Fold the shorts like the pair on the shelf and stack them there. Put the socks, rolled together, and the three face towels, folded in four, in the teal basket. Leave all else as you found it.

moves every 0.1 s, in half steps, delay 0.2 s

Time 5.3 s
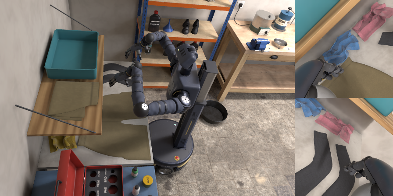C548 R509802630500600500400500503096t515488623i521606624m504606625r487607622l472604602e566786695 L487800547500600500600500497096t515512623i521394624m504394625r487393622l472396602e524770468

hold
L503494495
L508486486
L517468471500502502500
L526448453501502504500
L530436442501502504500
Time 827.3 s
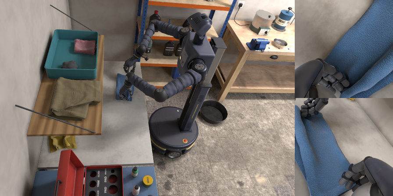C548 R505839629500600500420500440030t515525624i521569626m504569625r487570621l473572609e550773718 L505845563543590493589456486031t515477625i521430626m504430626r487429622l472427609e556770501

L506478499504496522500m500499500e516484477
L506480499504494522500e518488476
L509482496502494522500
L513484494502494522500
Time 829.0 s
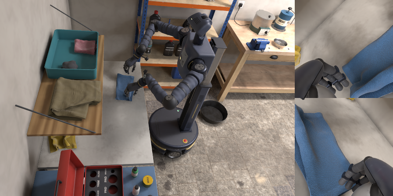C548 R505839629500600500420500440030t515525624i521569626m504569625r487570621l473572609e550773718 L510835560500600500600500497038t515480625i521426626m504426626r487426622l472424610e569770487

L490506512i500499500
L489510516
L489514516
L489516516500502500500
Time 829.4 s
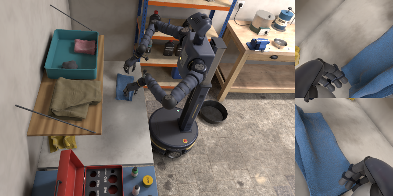C548 R505839629500600500420500440030t515525624i521569626m504569625r487570621l473572609e550773718 L509836562500600500600500497046t515483625i521422626m504422626r487423622l472420610e566771489

L491516516
L494518511
L497518507
L499516504
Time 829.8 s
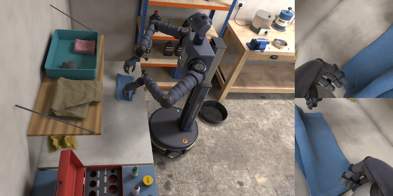C548 R505839629500600500420500440030t515525624i521569626m504569625r487570621l473572609e550773718 L506840566500600500600500496046t515484625i521422626m504422626r487423622l472420610e564773492

L499516504e493500507
L498518502e495504507
L498518502e499510504
L500520502e499510504
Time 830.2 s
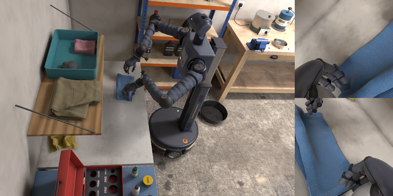C548 R505839629500600500420500440030t515525624i521569626m504569625r487570621l473572609e550773718 L506843567501600500600499496046t515484625i521422626m504422626r487423622l472420610e563774494

L500520502
L500516500
L500510500
hold
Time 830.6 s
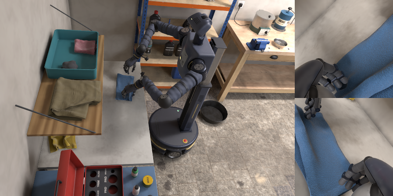C548 R505839629500600500420500440030t515525624i521569626m504569625r487570621l473572609e550773718 L506848567501600500600499496046t515484625i521422626m504422626r487423622l472420610e563777495

hold
Lt500498500i500501500m500502500r500502500
Lt500494500i500506500m500506500r500506500l500504500
hold
Lt500495500i500506500m500506500r500506499
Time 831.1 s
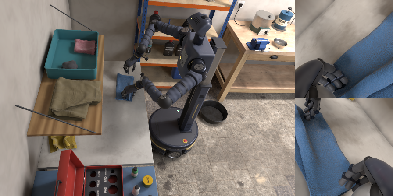C548 R505839629500600500420500440030t515525624i521569626m504569625r487570621l473572609e550773718 L506848567500600500600500496044t515483625i521423626m504423626r487423622l472420610e563777495

Lt500495500i500506500m500506500r500506499l500504500
Lt500495500i500506500m500506500r500506500l500504500
Lt500495500i500506500m500506500l500504500
Lt500495500i500506500m500506500r500505500l500504500
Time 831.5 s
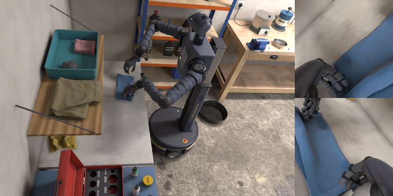C548 R505839629500600500420500440030t515525624i521569626m504569625r487570621l473572609e550773718 L506848567500600500600500496030t515476625i521431626m504431626r487431621l472426610e563777495

Lt500495500i500506500m500506500r500506500l500505500
Lt500495500i500506500m500506500r500506500l500505500
Lt500495500i500507500m500506500r500505500l500505500
Lt500495499i500507499m500506499r500506500l500506500
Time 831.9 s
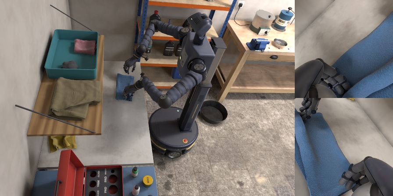C548 R505839629500600500420500440030t515525624i521569626m504569625r487570621l473572609e550773718 L506848567500600500600500496017t515470625i521438626m504439626r487438622l472431610e563777495

Lt500494499i500507499m500507499r500506500l500506500
Lt500495500i500507500m500506500r500506500l500506500
Lm500505500r500506500l500506500
Lt500494500i500507499m500506500r500506500l501506500
